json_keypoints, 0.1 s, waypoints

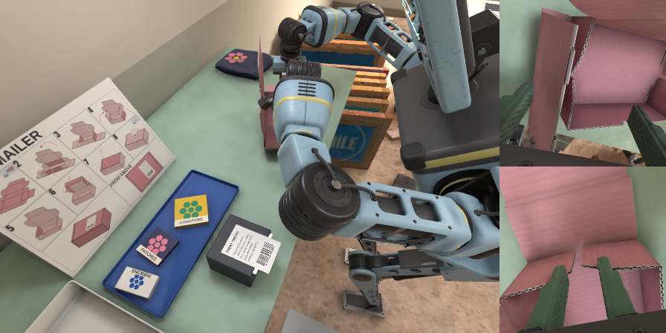R 533 -287 80, 0 1 -100, -97 -23 0, 30. L 479 -31 138, 10 -39 -92, 21 -89 40, 94. Base. Camera 423 593 641, 19 -63 -75, -96 -27 -2
{"right": {"points": [533.3, -287.5, 199.8, 557.1, -281.0, 79.7, 508.6, -292.4, 79.8]}, "left": {"points": [467.3, 15.5, 248.3, 490.8, -81.8, 161.0, 467.3, 20.0, 115.5]}, "base": [0.0, 0.0, 0.000]}

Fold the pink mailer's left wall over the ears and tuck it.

{"right": {"points": [536.9, -287.6, 187.1, 561.2, -281.6, 67.1, 512.8, -292.8, 67.1]}, "left": {"points": [464.4, 38.3, 239.3, 491.3, -75.2, 168.6, 466.0, 33.7, 103.1]}, "base": [-0.4, 0.4, 0.000]}
